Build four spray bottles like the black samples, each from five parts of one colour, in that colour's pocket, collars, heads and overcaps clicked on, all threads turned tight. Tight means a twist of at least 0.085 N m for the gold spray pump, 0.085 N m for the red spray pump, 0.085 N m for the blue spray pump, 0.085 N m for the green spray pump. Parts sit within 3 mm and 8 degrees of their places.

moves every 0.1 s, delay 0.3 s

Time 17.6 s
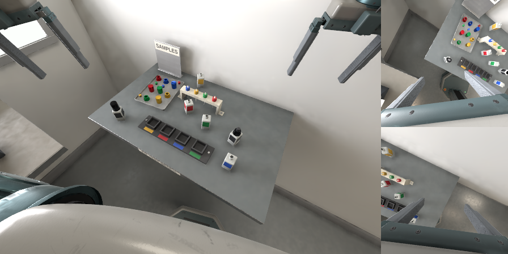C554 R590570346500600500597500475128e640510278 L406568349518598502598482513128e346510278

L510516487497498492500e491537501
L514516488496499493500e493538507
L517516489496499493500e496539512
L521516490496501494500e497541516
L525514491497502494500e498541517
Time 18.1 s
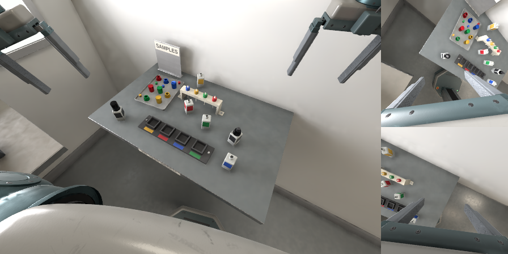C554 R590570346500600500597500475128e640510278 L407575344529596500594472519128e340525275

L527512492497503495500e502540524
L530510493497504495500e504538526
R501499498 L532509493497505496500e507536528
Re499499501 L533507494498506496500e509532531
L534505494499507497500e511528534
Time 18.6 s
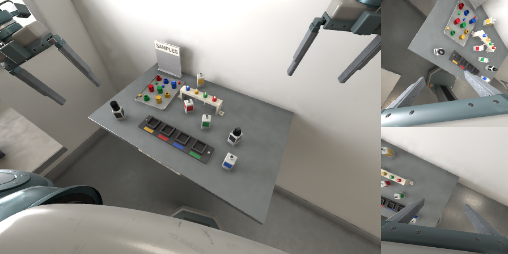C554 R590570346500600500597500475128e640510278 L415582340538593495591464520128e338540279

L534502494499507499500e513524536
L535500494500508500500e516517539
L534499494500508501500e518513539
L533498494500508502500e518508538
L531496494501508502500e519504536
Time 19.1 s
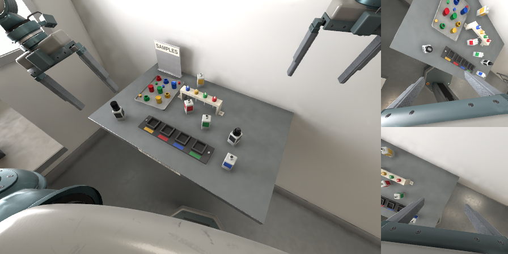C554 R590570346500600500597500475128e640510278 L428585338541590489591460514128e342552291

L529495493501509503500e520501536
L527494493502509504500e521496535
L526494493502508505500e521492534
L524493494503507506500e522489533
L522493494503507506500e522486531
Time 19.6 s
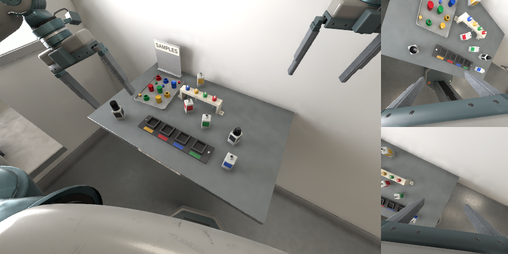C554 R590569346500600500597500475128e640510277 L441584336537592485593463503128e349554306

Re499500502 L519493494504507506500e522485529
L517492494504507507500e521483526
L515492494505506507500e521482524
L513492495505505507500e520479521
L511492496505505507500e520478519
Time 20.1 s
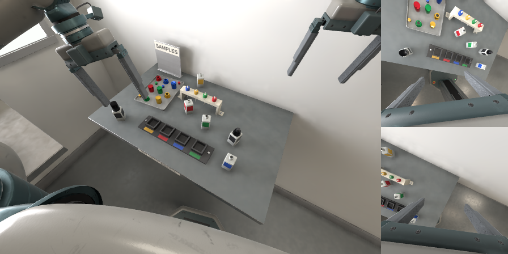C554 R590570346500600500597500475128e640510277 L451582334528595484595471492128e358550319

L509493496505504507500e520478517
L508493496504504507500e518478515
L507493496504504507500e518479514
L505493497504503507500e517479512
L504493497505503506500e516481510
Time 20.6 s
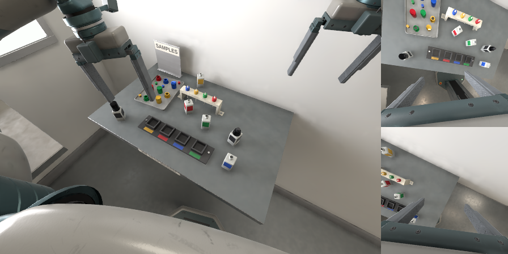C554 R590570346500600500597500475128e640510277 L456579333517598489597482483128e366542327

L503494498505502506500e513482508
L502494498504502505500e512485507
L501495498503501505500e511486506
L501495498503501504500e509486504
L501496499503501503500
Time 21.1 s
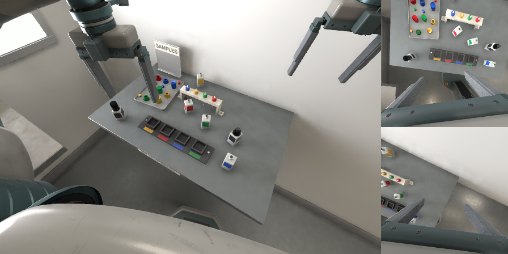C554 R590570346500600500597500475128e640510277 L458577332507600495597492477128e372533331

L501496499502501502500
L501497499501501502500
hold
L500499499501500501500
hold
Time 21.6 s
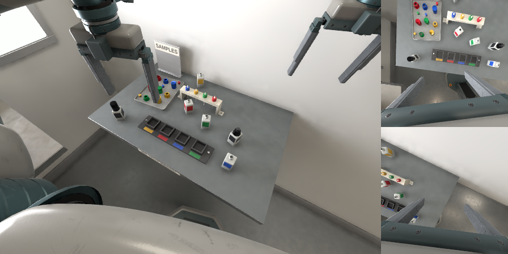C554 R590570346500600500597500475128e640510277 L458575332501600499597499476128e375528333

hold
hold
hold
L504502503500499500500
L510507508500497500486
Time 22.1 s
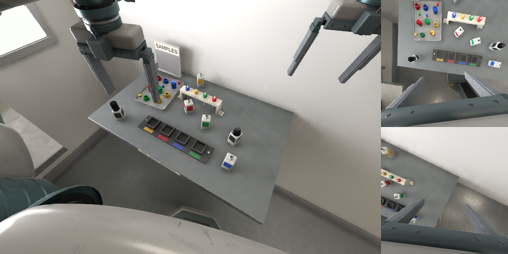C554 R590570346500600500597500475128e640510277 L458575332500600500597500475128e376527333

L520515517500494500500
L529523526500491500460
L537529535500487500500e533511525
L542534540500484500469e539513527
L545535542501482499500e541513526
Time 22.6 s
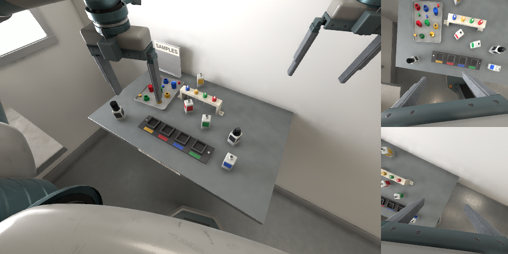C554 R590570346500600500597500475128e640510277 L462578335500600500598500479099e379528336

L545536542501481499500
L546537543501481499500
L545537543501481500500
L543538541501483500500
L539537537501485499500
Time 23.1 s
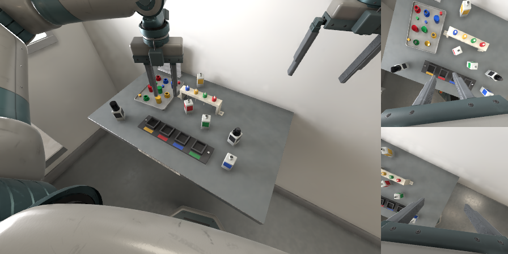C554 R590570346500600500597500475128e640510277 L479592351500600499600500502053e393532346

L530533528501488499500
L519528518502491499500
L510521509
L504514503
L501507501
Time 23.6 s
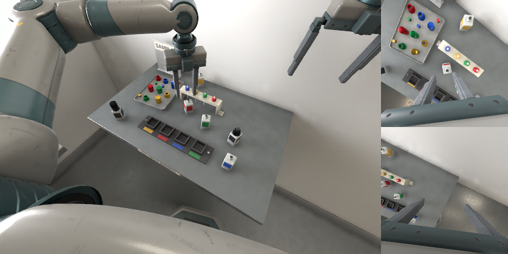C554 R590570345500600500597500475128e639509277 L495607366500600498597501524053e410541353

hold
hold
hold
hold
hold
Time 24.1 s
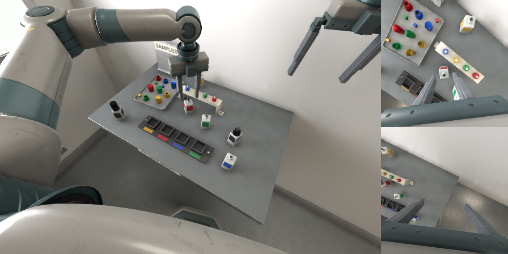C554 R590570346500600500597500475128e640509277 L497612368500600500596500527053e413544354

hold
hold
L499499499
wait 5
L499504500
L499510500
L498519500
L498525500e503511501
L498526500e503511501
L499523499500500500500e502511501
L500516499
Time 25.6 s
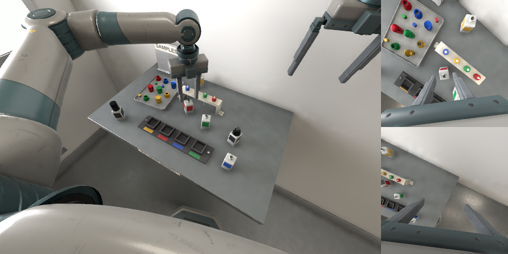C554 R590570346500600500597500475128e640510277 L497615369500600500596500527053e412546354

L500510499
L500505499
L499502499500500500460
L499500499500500500460
L499499499500500500460
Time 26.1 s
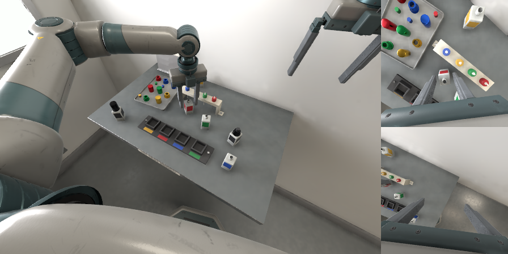C554 R590570346500600500597500475128e640510277 L496624369500600500596500527053e413550355

L499499499500500500490
L500498499500500500490
L500494499500500500490
L499488498500501500500
L494482491500506500500
L487479482500513500500
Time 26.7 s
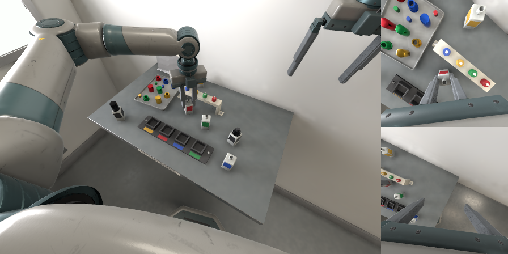C554 R590570346500600500597500475128e640510277 L496624369500600500596500527033e413550355

L477478469500523500500
L469479460500532500500
L464482452500539500500
L463485450499541500500
L464489451499538501500e465493485
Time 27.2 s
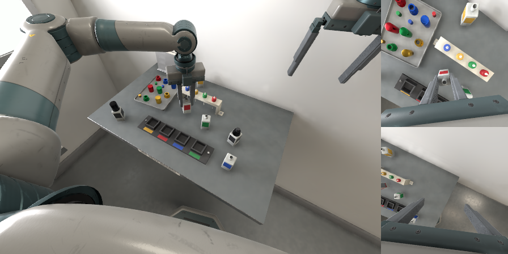C554 R590570345500600500597500475128e640510277 L493618364500600500599500515033e409547353

L468493457499533501500
L475499466499525501500
L483505476499517501500
L491508486499510500500
L496508493
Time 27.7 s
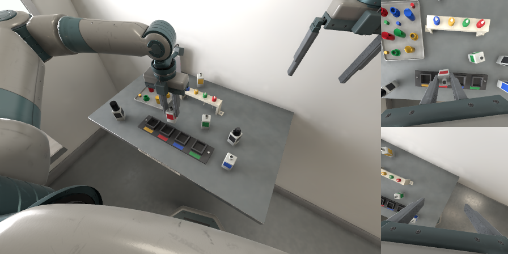C554 R590570346500600500597500475128e640510277 L479612346500600501593500463033e394544347

L498506497
hold
hold
L500499499
hold
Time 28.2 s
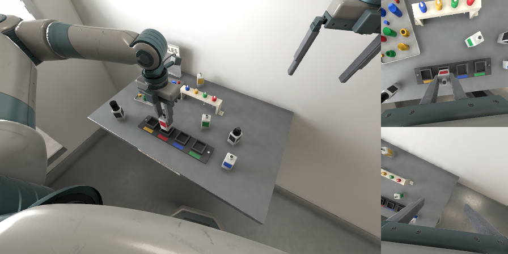C554 R590570346500600500597500475128e640509277 L475615340500600499586500449033e390545345

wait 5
L500501499
L500503500
L499506500
L499507500501501500500
L499509499
L500509499
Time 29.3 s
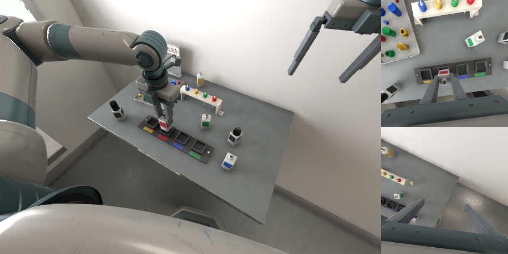C554 R590570346500600500597500475128e640509277 L475615340500600499586500449033e390546345

L500510499500500500500
L500509499
L500508499
L500507499
hold
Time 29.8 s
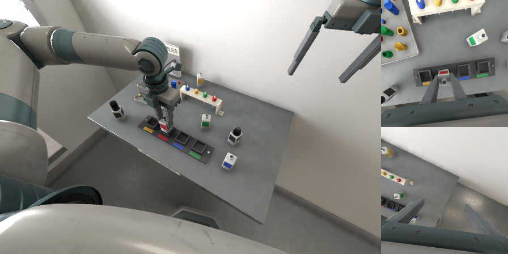C554 R590570346500600500597500475128e640509277 L475619340500600500585500448033e390548346

L500503499
hold
hold
hold
L499499499500500500516
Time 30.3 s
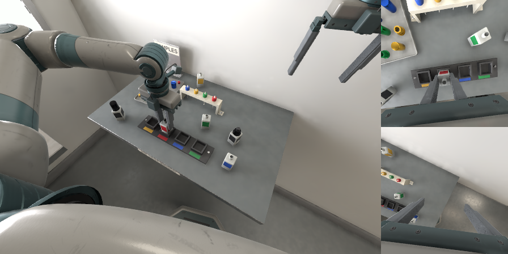C554 R590570346500600500597500475128e640509277 L475622340500600500586500448033e390550346

hold
hold
hold
L500498499
L500493499
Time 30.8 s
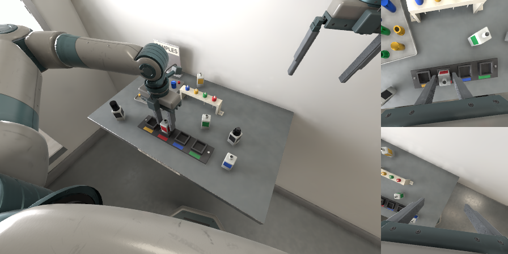C554 R590570346500600500597500475128e640509277 L475622340500600500586500448049e390550346

L500485499
L501474500
L502467502500499500500
L508468514501497500500
L514475528502495500503
L522483544504492500500e524489511
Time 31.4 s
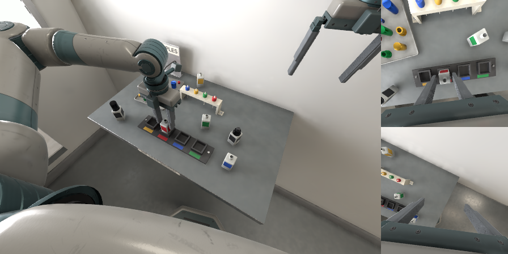C554 R590570346500600500597500475128e640509277 L475619340500600500586500448049e390548345

L527488556505490500500e528490513
L531492563506488500500
L532494566507486499500
L532495567508485499500
L532495567508485498500
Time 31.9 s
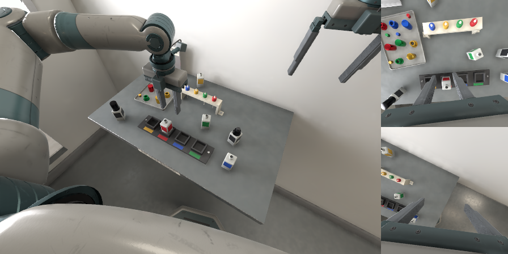C554 R590570346500600500597500475128e640510277 L481609352500600503589501455052e396542348

L532495567508485498500e539498512
L532495567508485497500e541497511
L533496567509485497500
L532496567509486497500
L531499563508488497500
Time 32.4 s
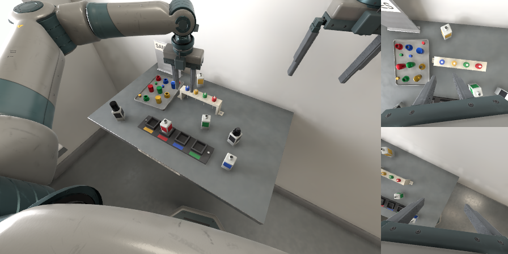C554 R590570346500600500597500475128e640510277 L494607379500599511597503474052e411542354

L528502558507489498500
L522507546505492498500
L515510532504494498500
L507511518
L502510508
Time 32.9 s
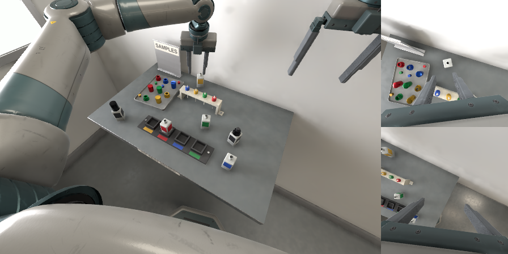C554 R590570345500600500597500475128e639509277 L507606406500598520600501493052e429541357

L500507502
hold
L500500499501500500500
hold
L499499499
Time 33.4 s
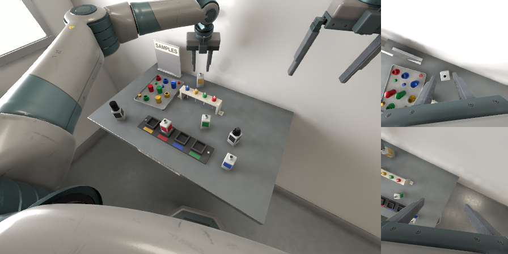C554 R589570345500600500597500475128e640509277 L511611414500597523600500498052e435545358

hold
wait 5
L499502499
L500506499e503503500
L500514499e503505500
L500520499
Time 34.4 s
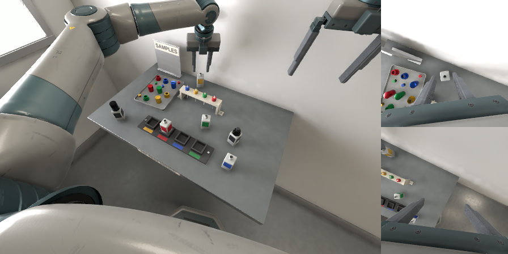C554 R589570345500600500597500475128e639509277 L511611414500597524600500498052e435545358

L499524499
L499523499
L499520499
L499515499
L499510499
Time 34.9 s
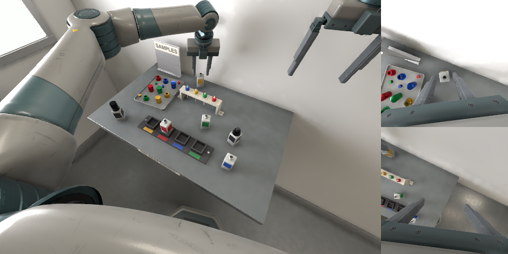C554 R589570345500600500597500475128e639509277 L511617415500597524600500498052e436547358

L499507499
hold
hold
hold
L499499499500500500460
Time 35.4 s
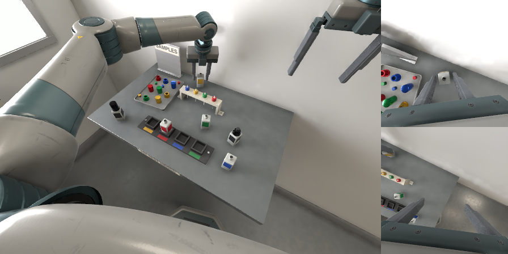C554 R589570345500600500597500475128e640509277 L511623415500597524600500498052e436551358

L499499499500500500460
L499499499500500500465
hold
L499495499
L499489499
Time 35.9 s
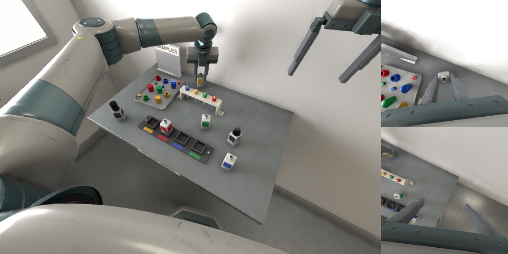C554 R590570345500600500597500475128e640509277 L511624415500597524600500498033e436551358

L499476498500501500500
L498462496500503500500
L493450490500505500500e491474499
L486443483500507500500e480470497
L478446472500508500500e469471495
L469457462499509500500e457477492
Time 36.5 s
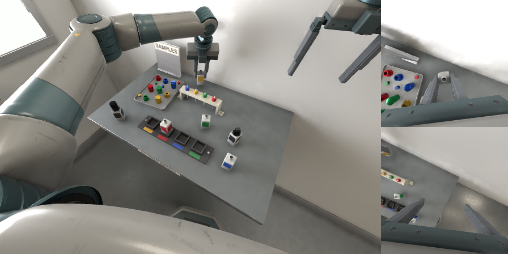C554 R589570345500600500597500475128e639509277 L511618414501597524600500497033e435548358

L461472453499510500500
L456486447498511500500
L454496444498512500500
L454502442498512501500
L454504442499512501500e443504479
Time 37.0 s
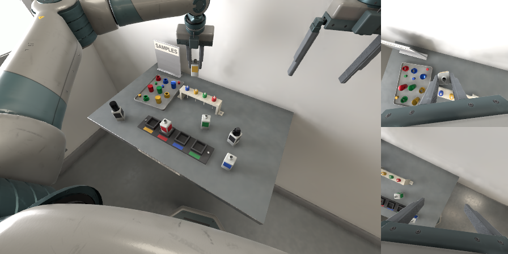C554 R589570345500600500597500475128e639510277 L502599403503597524599500486033e421537356

L454504442499512501500e444502476
L454504442499512500500
L454505442499511500500
L454507442499511500500
L454511443499510500500
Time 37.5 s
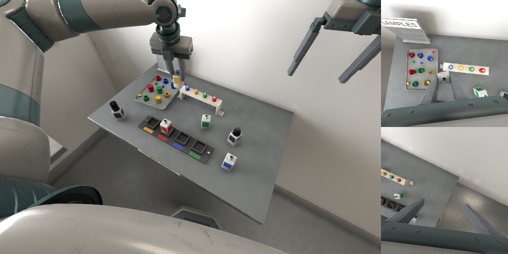C554 R590570345500600500597500475128e640510277 L484599381507597523595500469033e396538348

L458517447499510500500
L464526454499508500500
L474531465499507501500
L484532478499505501500
L492526488e492511493
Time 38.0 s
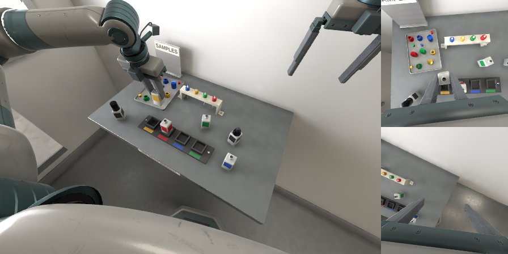C554 R590570346500600500597500475128e640510277 L466602359511597522590500455033e374541335

L497519495500502500500
L499511497
hold
hold
hold
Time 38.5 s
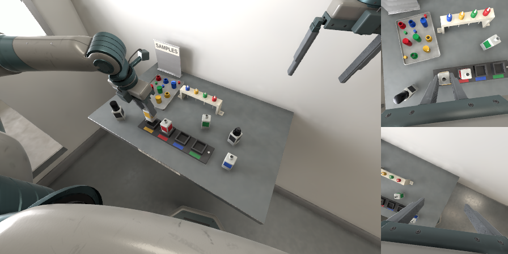C554 R590570346500600500597500475128e640510277 L459613350512597520586500449033e366547328

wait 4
L500499499
hold
hold
L500501499
L500503499
L500505499
L500507499
L500508499
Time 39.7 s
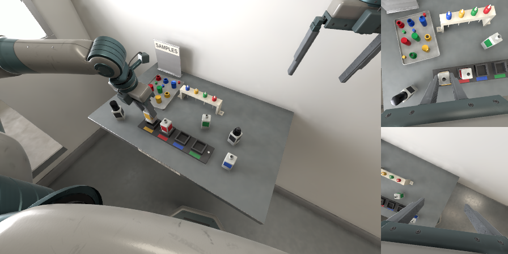C554 R590569346500600500597500475128e640509277 L459615350512597520586500449033e366548328

L500509499
L500509499
L501510499
L501509499
L500507499
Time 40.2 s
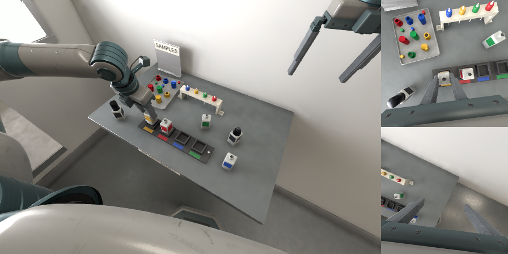C554 R590569346500600500597500475128e640509277 L459618350512597520586500449033e366549328

L500504499
L500502499
hold
L500500499
hold
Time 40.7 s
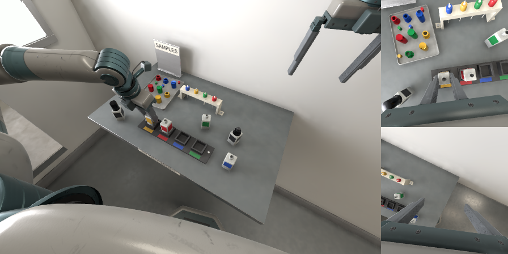C554 R590569346500600500597500475128e640509277 L459622350512597520586500449033e366551328

hold
L500499499500501500515
hold
hold
hold
L500496499
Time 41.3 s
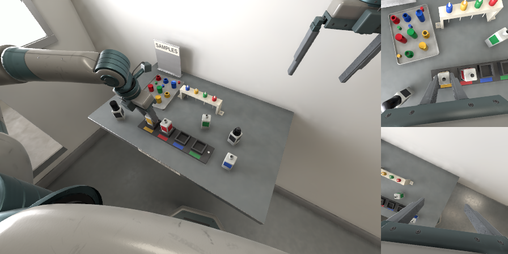C554 R590569346500600500597500475128e640509277 L459622350512597520586500449047e366551328

L500490498
L500481498
L500470498
L506467496
L516470490499500501500e518481516
L530478481498500501503
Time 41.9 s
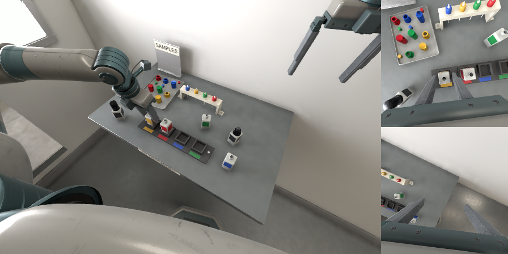C554 R590569346500600500597500475128e640509277 L459620349512597520585500448048e366550328

L544485473497500502500
L553491466496500503500
L558494463496500503500
L559496462495500503500
L559497461495501503500e582489539
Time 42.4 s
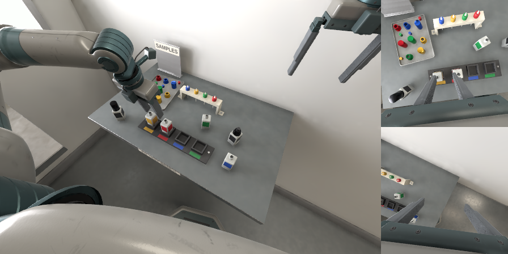C554 R590570346500600500597500475128e640510277 L466610345511598519586500448051e374544335

L559497461494501503500
L559497461494501503500
L559497461494500503500
L559497461495500502500
L559497461495500502500
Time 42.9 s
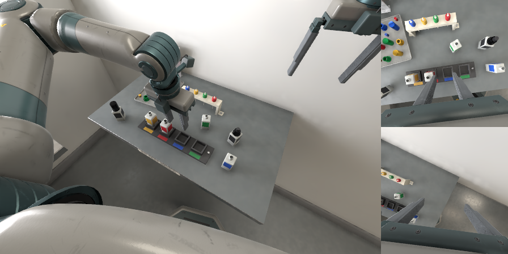C554 R590570346500600500597500475128e640510277 L490608330507599513585501448051e407540352

L558497461495501502500
L556499463495501502500
L552501466496501502500
L543505471497500501500
L531510479498500500500
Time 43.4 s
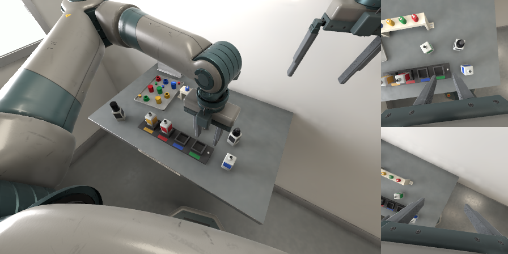C554 R590571346500600500597500475128e639510277 L514608315502600505585501448051e442537358

L518512487498500500500
L508511493
L502508497
hold
hold
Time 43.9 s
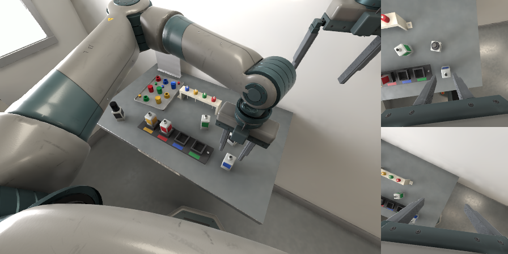C554 R589571346500600500597500475128e639510277 L531610304499600501585501447051e464539355

hold
hold
hold
hold
hold
